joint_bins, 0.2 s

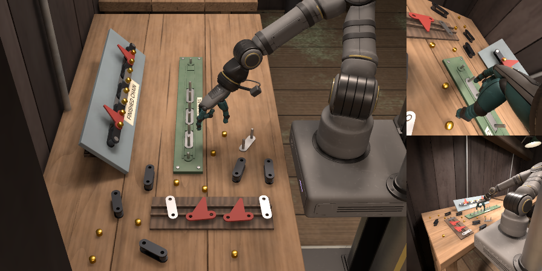R joints 108 51 85 135 -56 24 -6, 395 -90 77, -2 3 -100, 94 34 -1, 45, tips 12 0 104, 13 78 105, 5 37 62. Torso joints 580. Base. Camera 439 958 984, -1 -74 -67, -100 2 0

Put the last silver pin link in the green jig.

144 163 134 126 143 174 70 142 128 128 128 128 128 128 128 128 128 128 128 128 128
